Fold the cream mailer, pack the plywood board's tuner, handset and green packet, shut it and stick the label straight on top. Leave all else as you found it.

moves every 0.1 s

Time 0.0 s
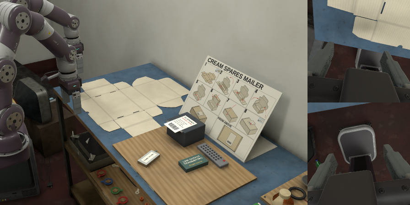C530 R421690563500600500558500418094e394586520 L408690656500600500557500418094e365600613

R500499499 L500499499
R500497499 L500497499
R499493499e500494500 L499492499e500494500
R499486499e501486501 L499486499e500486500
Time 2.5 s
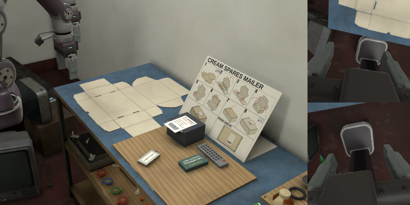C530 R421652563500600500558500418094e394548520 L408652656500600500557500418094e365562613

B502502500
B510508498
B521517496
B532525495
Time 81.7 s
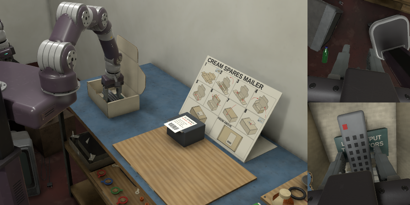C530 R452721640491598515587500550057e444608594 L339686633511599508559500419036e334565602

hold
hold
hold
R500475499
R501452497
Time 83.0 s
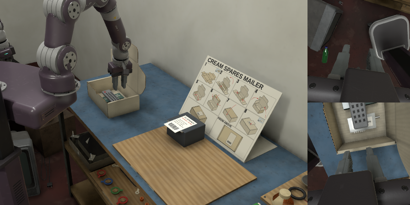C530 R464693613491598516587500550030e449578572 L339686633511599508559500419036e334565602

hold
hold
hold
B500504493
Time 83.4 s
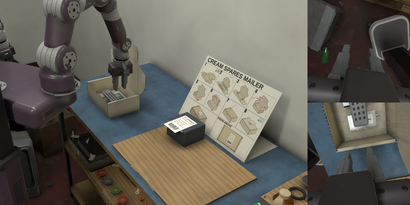C530 R464693612491599515587500550030e449578572 L339686633511599508559500419036e334565602

B501512481
B503521467
B504528454
B505535443
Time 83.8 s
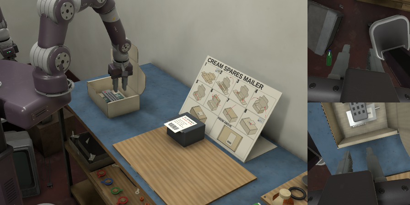C530 R465693609492598515590500544030e446578570 L341685638511599507553500415036e334565609

B506541435
B506544428
B507546424
B508547423
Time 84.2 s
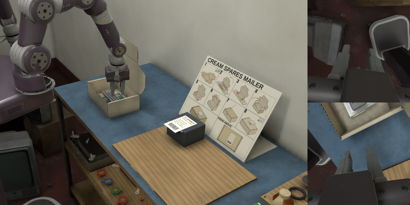C530 R462693599496599517597500522030e437578565 L348686655513599504533500406036e335565627

B507546425
B506543430
B506539436
B505533446
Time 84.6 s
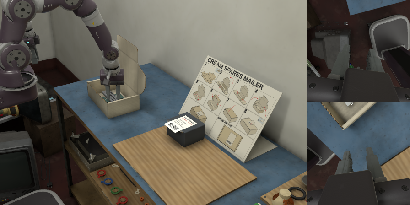C530 R459693591499599517600500502030e427578562 L359686669514599501513500401036e340565644

B503526458
B502518470
B501510484
hold
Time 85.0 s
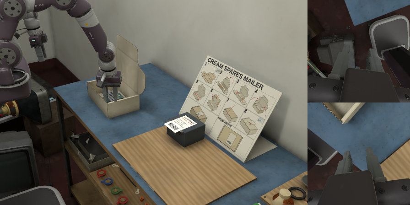C530 R457693587501599517600500492030e422578562 L365686675514599500503500400036e344564651

hold
hold
hold
hold
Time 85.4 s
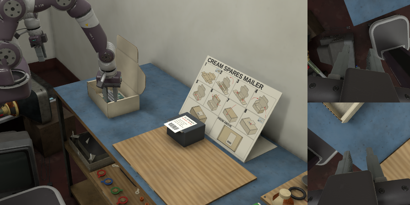C530 R457693586501599517600500492030e422578562 L365686674514599500503500400036e344565651

R499486509501497490500 L517494505508507499500
R500473518502494480500 L535487509517514497500
R500466521503493476500 L545483510521517495500
R500467521504493477500 L549482511522517494500
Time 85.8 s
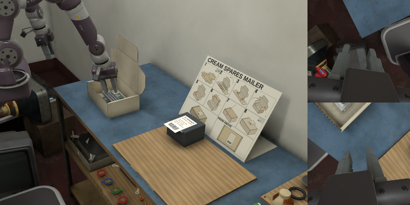C530 R457685593522596520597478499030e412571563 L377682677518597517488519403036e347563646

R500467523505493477500 L554481513522515493500
R501467524505493477500e479481504 L558480515523514491500
R501466524506493477500e480485503 L562479515523513489500
R501467522508494477500e483492501 L560479514523511486494
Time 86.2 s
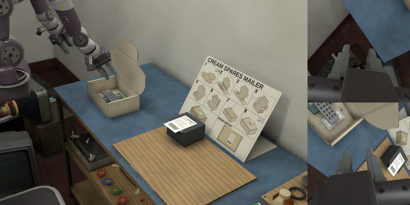C530 R458671603550581529584446505030e403563564 L401674683534584541473551418036e356563642

R505474515516495478500e493502497 L543484511521507479500e512518498
R509480509525495481500 L527488507518505471500
R511483507531492485500 L520492503513507465500
R511484505532489488500 L517494502509511464500
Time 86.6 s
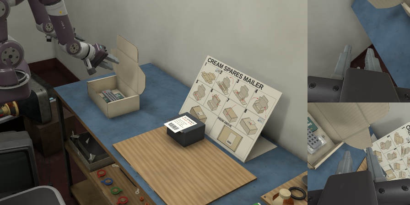C530 R461661608566551555566425491030e403567561 L415670687564553555491577436030e359574643

R511484505531485492500 L516495502506515466500
R512485506530481494500 L517495502503519467500
R513485506526476498500 L517496503501523470500
R514485506522472501500 L515496503498526473500
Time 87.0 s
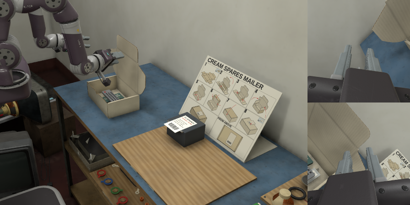C530 R467654611550517585563426477030e418580555 L423668688592514536511579440030e359593657

R515486507516469504500 L514496503496530479500
R515488507509467507500 L514497503495533485500
R515489508499468510500 L515498504494535492500
R516491509490470512500 L515499504494536499500
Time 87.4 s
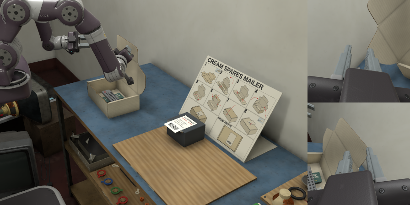C530 R473649615506506600577436499030e432588550 L430667690599493491499572431030e357608672

R516493510482474512500 L515499503494535508500
R515495511476478512500 L514500504495532515500
R514496511472485511500 L514501504496528522500
R513497511469491510500 L514501503498524526500
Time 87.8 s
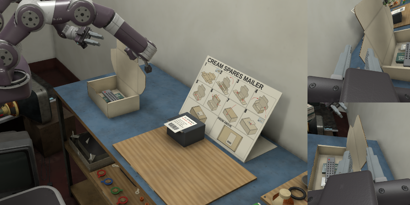C530 R480647620471535589580458542030e440589555 L437667691584509447453561436030e362613681

R512498511467497509500 L514501503500519530500
R511499511466501508500 L514502502501514533500
R510500511466506506500 L514502502502508535500
R508501509468508504500 L513502502504504536500
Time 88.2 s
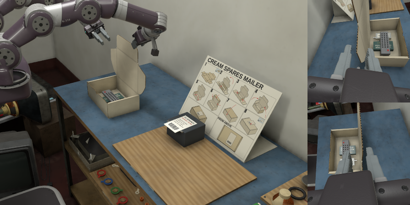C530 R485646625464568564584493554030e443591565 L443669693558543431419531451030e372613683

R505500505480506502500 L511502501505500535500
L510502501506498532500
L507501499505497521500
R498499498500500500500 L502500497502498509500
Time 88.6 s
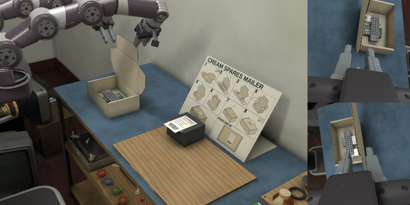C530 R487646627466578553587504550030e443594569 L448670694534569436413497450030e381619681

hold
hold
hold
R499500499
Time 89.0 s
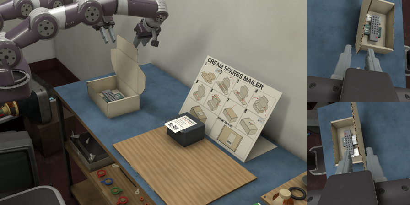C530 R487646627466578553587504550030e443594569 L448670694534569436414496450030e381619681

hold
L498498496
hold
hold
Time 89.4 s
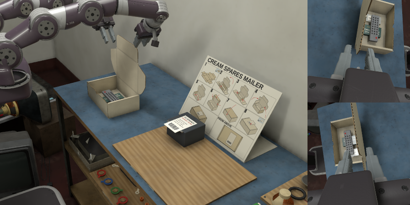C530 R487646626466578553587504550030e443594569 L448669693534569436413496450030e381618681

hold
R498501501 L499500497
R493512507 L502507490
R488524515 L506515483
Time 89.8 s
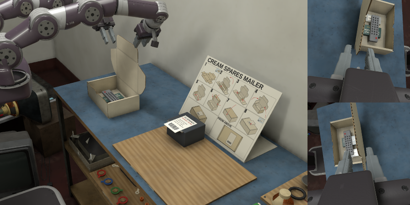C530 R486648628466578553587504550030e443594570 L448671692534569436414496450030e382617680

R486530518 L508519479501501500500
R487529518501501499500 L508518480
R490521513 L505513485
R494511507 L502507490
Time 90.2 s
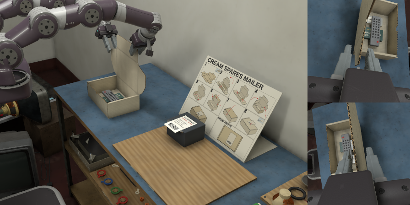C530 R481660635466578553587503550030e441597574 L452678684533569436413496451030e384617677

R497503502500500500500 L500503495
hold
hold
R499499499500500500470 L499499499500500500470
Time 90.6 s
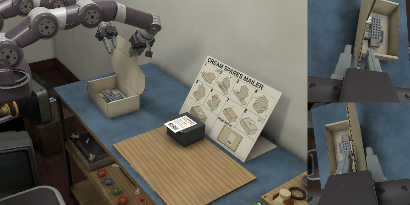C530 R481661636466578553587504550030e441598575 L452679683533570436413497451030e384617676

hold
hold
hold
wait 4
R498499498 L499498499
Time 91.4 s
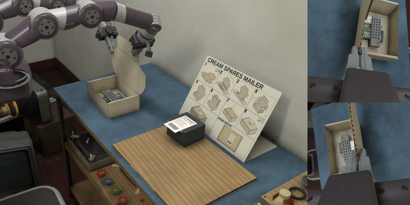C530 R481661636466578553587504550007e441598575 L452680683533569436413496451005e384618676

hold
hold
R498499498
hold
R497499498501500498500 L498498500
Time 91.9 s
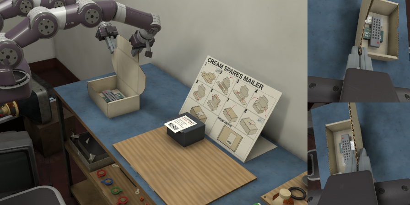C530 R481661636467578554587503549007e441597575 L452680683533569436413496451005e385618676

R495500498508500488500
R491501496515500476500
R488502494518500471500
R489504494518500470500
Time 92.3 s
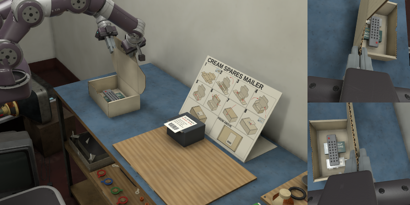C530 R477662635493572569582465546007e432583569 L452679684533569436413497451005e384618676

R492506495518499469500
R493508495518500469500
R493509495518500470500
R494510496518500470500
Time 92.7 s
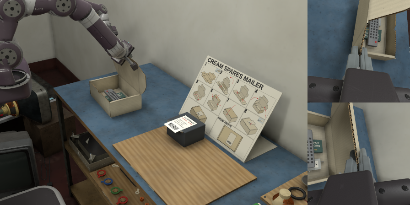C530 R474665632521549585555422531007e421584563 L452679684534570437413497451005e384618676

R495511497518500471500
R496511498518500471500
R497512499518500472500
R498512499518500472500e519546508
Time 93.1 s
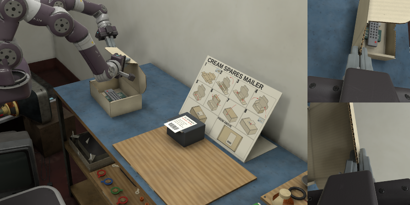C530 R473669632536512593513401508007e418601561 L452679684534570437413497451005e384618676

R499513499517500472500
R500512500516499474500
R499509499510499484500
hold
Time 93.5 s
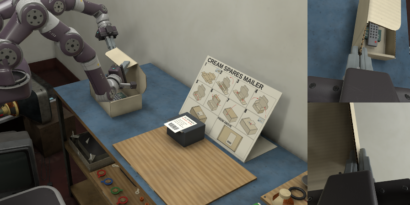C530 R473672632535483592480403490007e424621564 L452679684533570437413497451005e384618676

hold
hold
R498503499500500502500
R499501499498500505524
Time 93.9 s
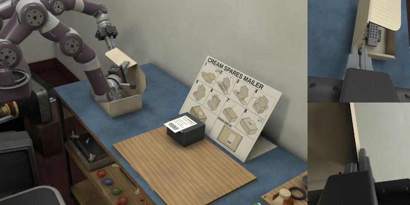C530 R473672632535483592480403490007e424621564 L452679684534570437413497451005e384618676

R499498499494499512500
R502490497491499518500
R506487490486499525500
R510487483483499529500
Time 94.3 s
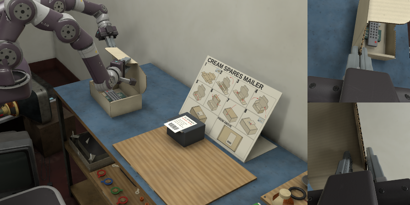C530 R474669629536509593510401506031e423607562 L452679684533570436413497451005e384618676

R515488478482499530500
R519489476482499531500
R521489475482499531500
R522490477482499531500
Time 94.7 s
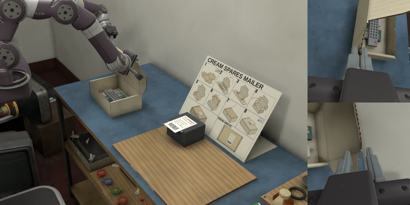C530 R481665619523545586551419529031e425588556 L452679684533569436413497451005e384618676

R521494479482499532500 L499499498
R519500482483499532500
R518506486485498532500
R517511490485497533500
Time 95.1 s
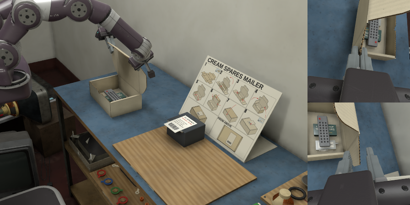C530 R490666613494567574580459544031e437586556 L452679684534569436413497451005e384618676

R515514492486498533500
R508519499487499530500
R496529512490499523500
R489531519494499515500
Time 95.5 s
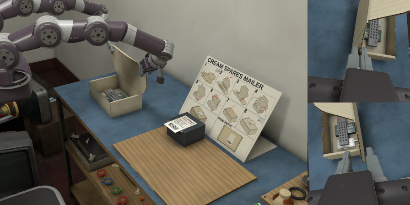C530 R492676614464570562587500550031e450609560 L453679684534569436413497451005e384618676

R489520516
R493508508500500501470
hold
R498500500
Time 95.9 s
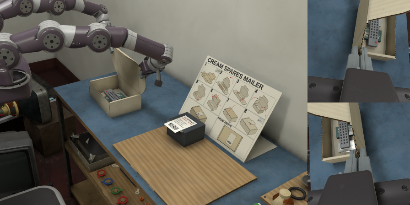C530 R490680618462570561587504550007e450616563 L452679684533569436413496451005e384618676

hold
hold
hold
R495499499501512500500 L497499496501488499500
R491499498501523499500e494472496 L493499493501477499500e486444490
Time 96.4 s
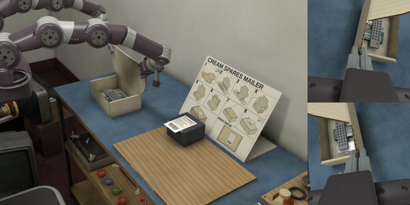C530 R490680618469569565592503540006e449612563 L452679684541569441419498441005e383613676

R486500496500528499500 L489499489501472500500
R485500497499529499500 L490499489501472501500
R486500499499529499500 L493499489501472501500
R488500500499528499500 L494500488501472500500
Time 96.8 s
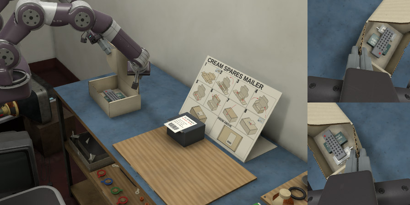C530 R486680616496570572600501504006e438595559 L449679681559570460445498416005e376593669

R488499501500528499500 L495500488501472500500
R488500501500528499500 L495501487501472500500
R488500503500528499500 L496501487500473500500
R489500504501528499500e476486512 L496501487500473500500
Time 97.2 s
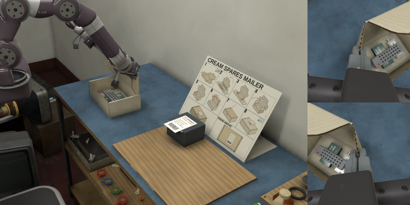C530 R481681617526570567593500464006e425588561 L447679677571569489484501401002e371585657

R489500504502528498500 L496502487500473498500
R489501502502527497500 L496502487501474496500
R488501501503525496500 L496503487501477496500
R488500502503522496500e468513504 L497502486500480496500e491510482
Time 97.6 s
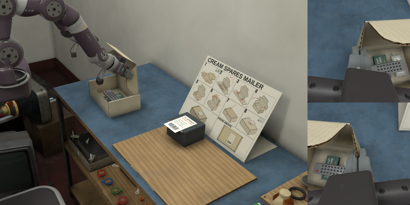C530 R476681618554566552570499429006e411588564 L446680672573565521526502404002e365588642

R489501503504521496500e479507510 L497503486500481495500
R488503503507522494500e487506519 L496505486501479492500
R486506500509522490500e492508525 L493508485503479489500e512511480
R483509494511517485500e494518526 L487511486506484484500e517518484
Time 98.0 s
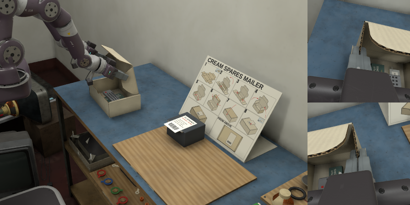C530 R471683619575554539546502411006e405591571 L444682666572553545554498416002e366592633

R481514491513510481500e498533527 L482516487510491480500e520530487
R480517490514504477500 L480519488513496478500
R481520490515501476500 L482521489513499478500
R482521490515500475500 L483523490514500477500
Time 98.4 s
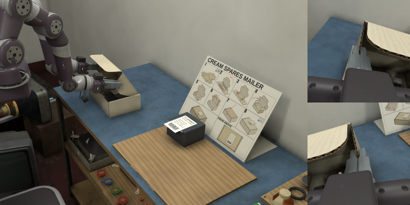C530 R464691615589519542541506409005e403610580 L437690662581518555557494418002e373610628

R484521490513500478500 L485522491513500479500
R489513493508499486500e506541517 L490513494508500488500e515540497
L495504497503500497500
hold
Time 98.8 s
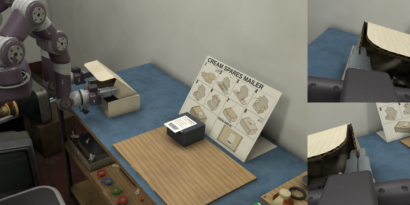C530 R461696614590500543543507410005e404628585 L433695660583500556555492417002e378627627

L499499499
L499499499500501501524
L499499501501504500500
L494499502500510502500
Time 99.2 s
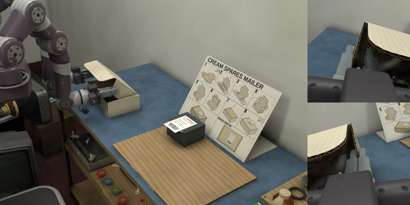C530 R460696613590500543543507410005e404628585 L433695660584500554553493416026e378627628

L479498499499521507500
L465495499498529511500
L458489507499531514500
L461482514502530515500
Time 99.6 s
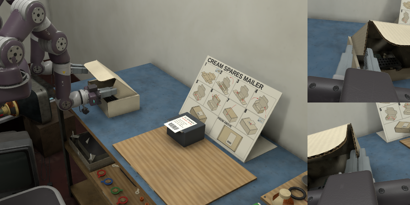C530 R460696614590500543543507410005e404628585 L419692663597517517517498401026e365616650

L474473513505529518500
L489467508508529521538
L501462502509529523500
L509462497509529523500
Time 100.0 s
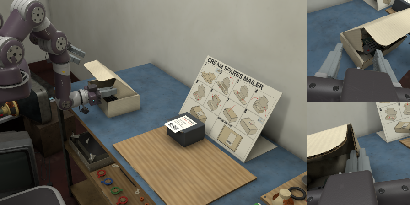C530 R460696614590500543543507410005e404628585 L416679666587546482476508403064e353590660

L515465491510529523500
L519471485510529523500
L525480476509528523500
L531490468509527522500
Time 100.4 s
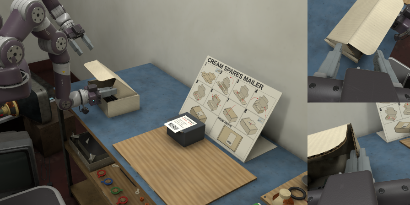C530 R460696614590500543543507410005e404628585 L425669658555574461437506422064e360572654

L535501460509525520500
L536509455508523518500
L536513454507521517500
L532513459506518515500
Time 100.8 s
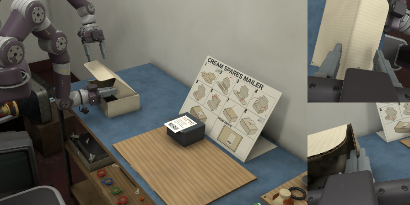C530 R460696614590500543543507410005e404628585 L440673640519589458416493447064e379574646

L519509474504510508500
L505503490501503502500
hold
hold
